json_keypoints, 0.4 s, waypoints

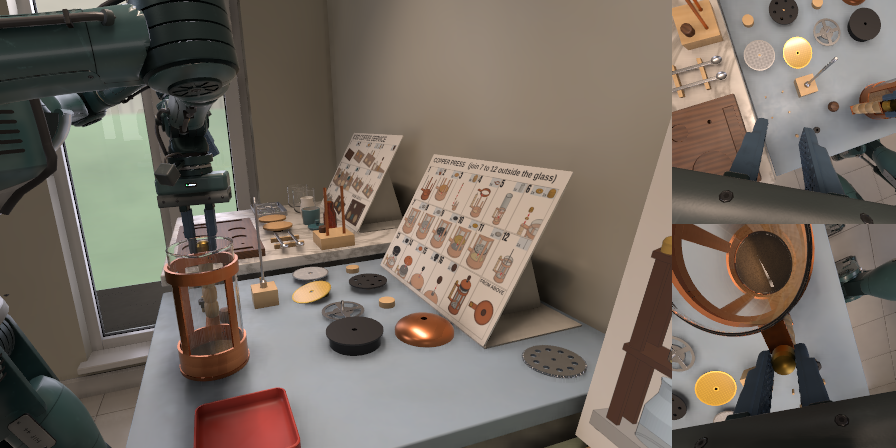R 339 61 170, 0 0 -100, -99 16 0, 22. L 367 283 312, 37 -21 -91, -50 -86 -1, 32. Base. Camera 366 -678 367, 26 93 -24, 96 -29 -6
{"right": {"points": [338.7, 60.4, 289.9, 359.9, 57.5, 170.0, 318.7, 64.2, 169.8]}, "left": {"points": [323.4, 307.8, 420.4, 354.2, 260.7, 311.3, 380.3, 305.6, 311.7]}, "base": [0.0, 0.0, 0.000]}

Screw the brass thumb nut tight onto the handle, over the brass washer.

{"right": {"points": [338.5, 59.6, 289.9, 346.5, 46.4, 169.8, 332.1, 75.4, 170.0]}, "left": {"points": [323.2, 307.7, 420.5, 354.0, 260.6, 311.4, 380.2, 305.6, 311.8]}, "base": [0.1, 0.0, 0.000]}
